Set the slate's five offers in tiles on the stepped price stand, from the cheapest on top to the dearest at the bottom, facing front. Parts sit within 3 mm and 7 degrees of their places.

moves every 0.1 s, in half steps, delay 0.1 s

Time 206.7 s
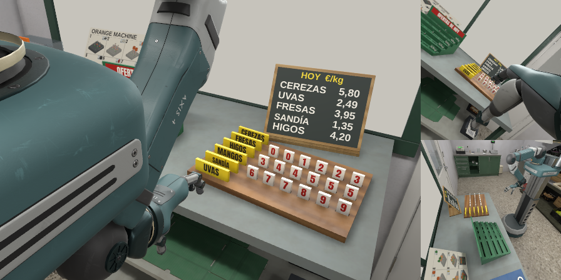C529 R489598356519588543543453577096t515488623i521606624m504606625e499502366

hold
B497500505
B490500517
B481499533
R496498496 B472499548
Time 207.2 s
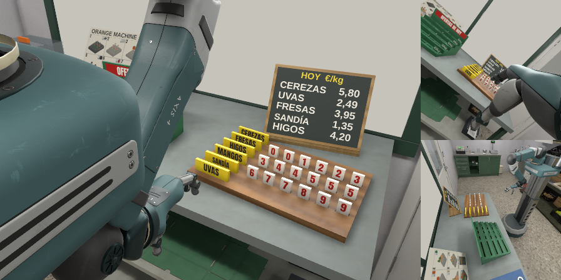C529 R486598355517589543541454579096t515488623i521606624m504606625e496502365

B465498559
B461498566
B459497569
R500500500 B461498566
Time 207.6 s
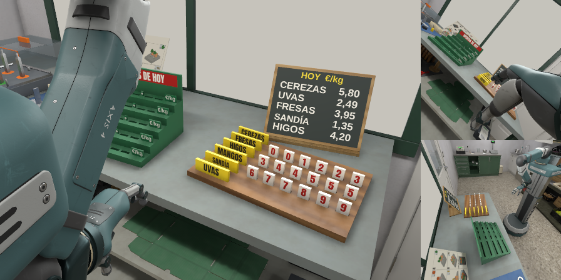C529 R464598345509588546526453585096t515488623i521606624m504606625e475502358

B465498559
B471499548
B479499535
B489499519
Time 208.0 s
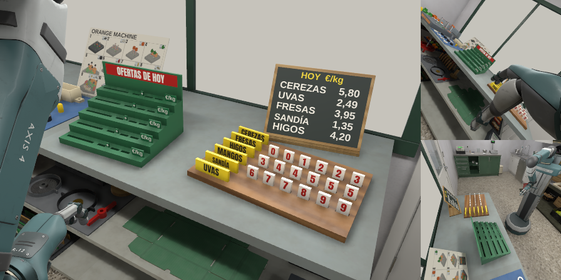C529 R447598333501588547511453588096t515488623i521606624m504606625e454502347

B499500509
R501502504 B510500512
B521500526
B531501542
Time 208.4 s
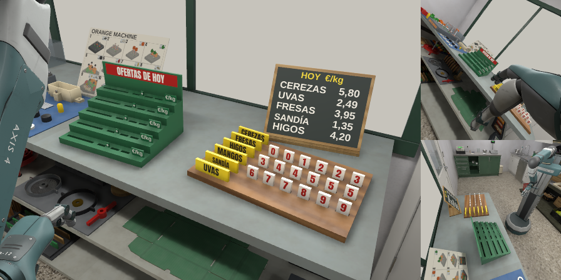C529 R443598334499588547508453588096t515488623i521606624m504606625e449502346

B539502555
B546502563
R499500501 B551503568
B554503573
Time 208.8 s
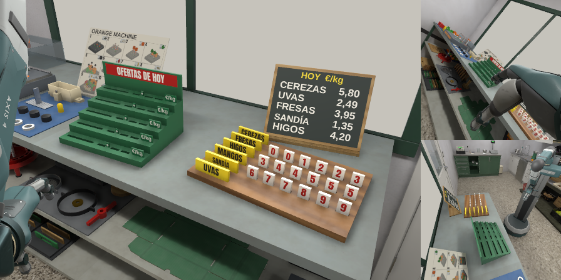C529 R426598353490588546490453588096t515488623i521606624m504606625e428502367

B555504575
B554504573
B550503568
B544503559
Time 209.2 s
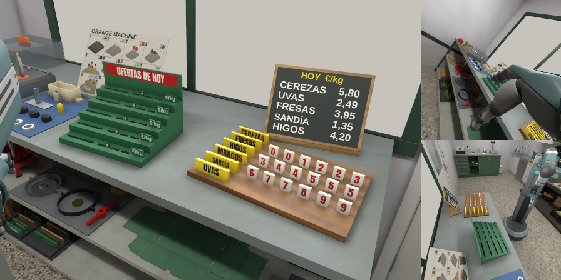C529 R406598369481588543473454584096t515488623i521606624m504606625e408502380

B537502550
B529501537
B519501523
B508501511
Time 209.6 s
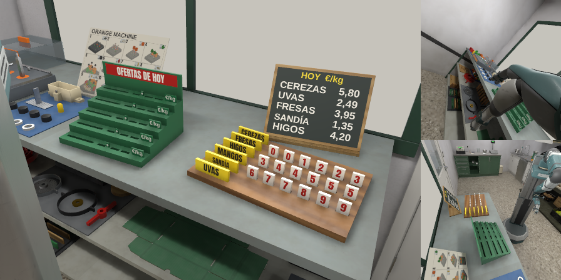C529 R389598377476588540462454580096t515488623i521606624m504606625e388502390

R503498497 B507501495
B516500479
B531500463
R497504511 B543499449
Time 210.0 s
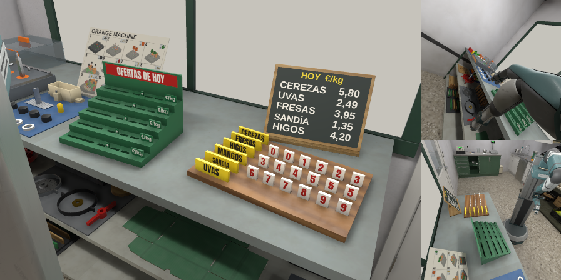C529 R390598385477588541466453581096t515488623i521606624m504606625e388502400

B552498438
B558497430
B561496427
R501500501 B562496427
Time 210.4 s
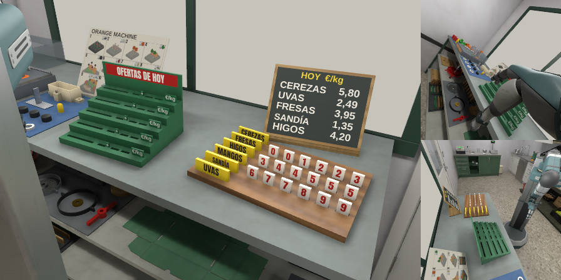C529 R396598412485588544480453586096t515488623i521606624m504606625e395502421

B559496431
B552497439
B543497449
B533498462
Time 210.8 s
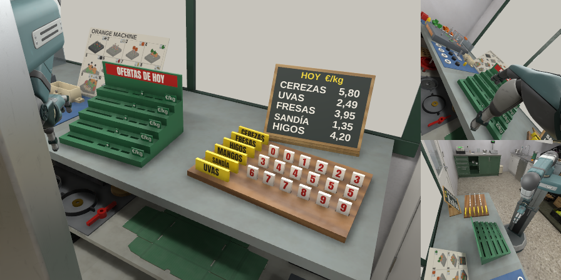C529 R409598440494589546497454589096t515488623i521606624m504606625e411502450

B520499478
hold
R499498493
R499498493
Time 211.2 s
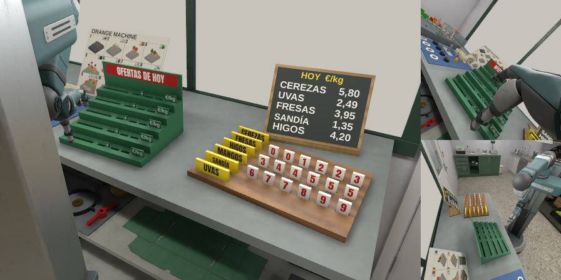C529 R414598448496589546502454589096t515488623i521606624m504606625e418502460

hold
hold
hold
hold
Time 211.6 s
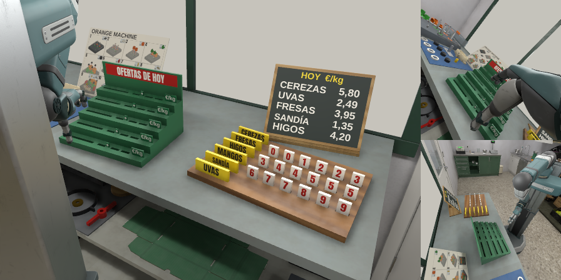C529 R414598447496588547502454589096t515488623i521606624m504606625e418502460

hold
hold
hold
Rm500497500
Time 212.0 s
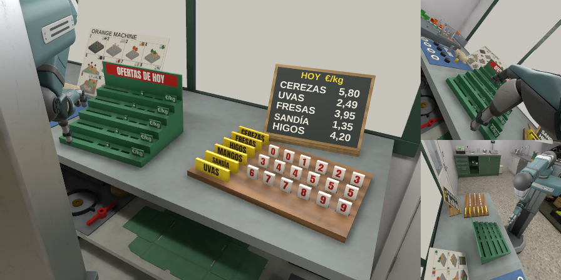C529 R414598447496588547502453588096t515488623i521606624m504606625e418502460

Ri498500500m500480498
Ri496500500m500453483
Ri495500500m502444459
Rm502460454
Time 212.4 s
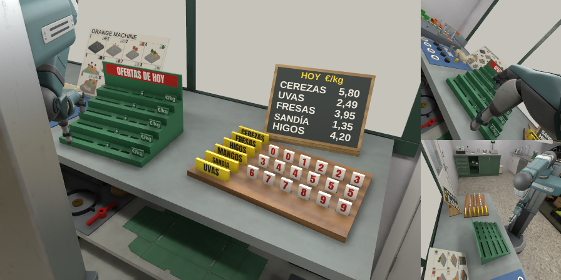C529 R414598447496588547502453588086t515488623i518605624m504572617e418502460

Ri498500500m502483466
hold
hold
R511500514497504497500t500502501i499498501
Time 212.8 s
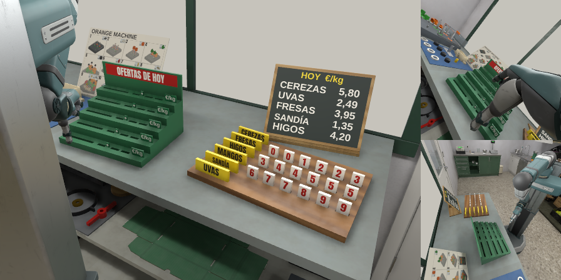C529 R414598447496588547502453588072t515488623i516605624m506543575e418502460

R526500530493508496500t500512501i499489501
R547500549490512493500i500489501
R565498563488516490500t500512501i500486501
R583496570483518491500t500508499i500488500
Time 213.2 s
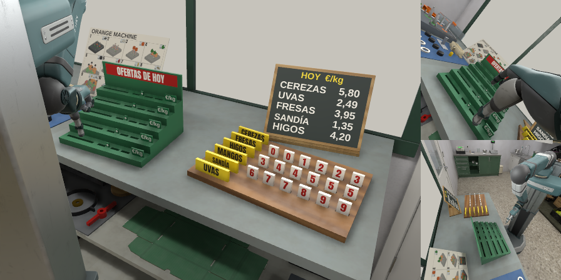C529 R421598455503591542506458591055t515498626i515594625m506543575e424495461

R597496571480520491500t500506499i500488500
R610496564480520491500t500509500i500489500
R616494556480520491500t500511500i500488500
R620494546480518494500t500510500i500488500
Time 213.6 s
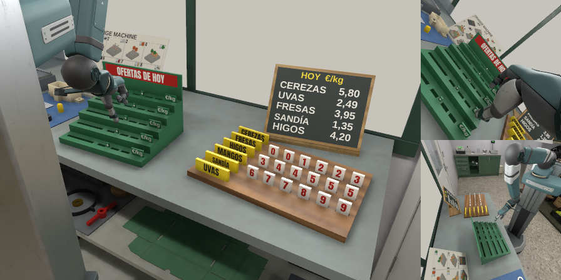C529 R446598470516595526519472594036t515510625i515578626m506543575e444472456

R622494536480518494500t500509500i500488500
R624494526480518497500t500509500i500494500
R627492518482518498500t500509500i500495500
R627492509482516498500t500507500i500498500
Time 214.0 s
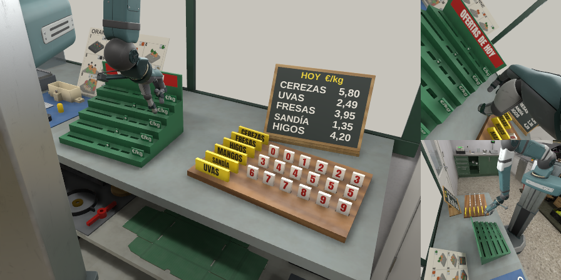C529 R469597476520597511530483594021t515519625i515568626m506543575e455463449

R629492502482514498500t500502499i500494499m500500499
R629490494482514501500t500504500i500499500
R628490484483516502500t500504499i500497499
R628490475484514501500t500506499i500496499m500500497
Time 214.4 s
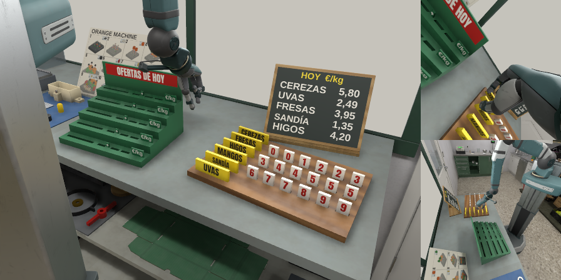C529 R497595475520598495541496591014t515525624i515564625m506543574e467458439

R625490470484514504500t500502500i500501500m500500501
R624488462484514504500
R620488455486512505500
R617488450486512505500
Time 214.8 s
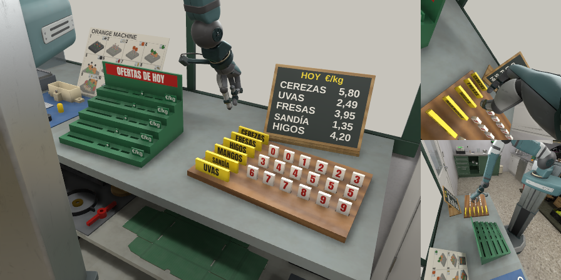C529 R523593468516597482550508586011t515528624i516564625m506543574e478457430

R615488444489512505500
R612488438489512505500
R609486432489510505500
R607486427490510507500
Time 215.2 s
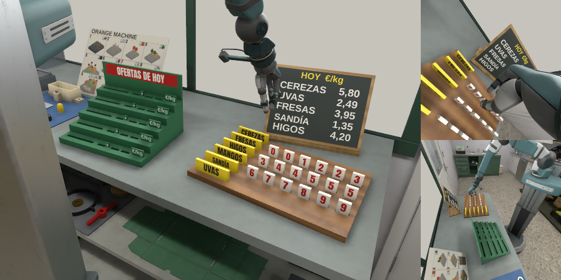C529 R547590455509596472557518580012t515528624i516565625m506543575e487460420

R601486424490510507500
R590488423491510508500
R580488427493508507500
R561490442494506505500
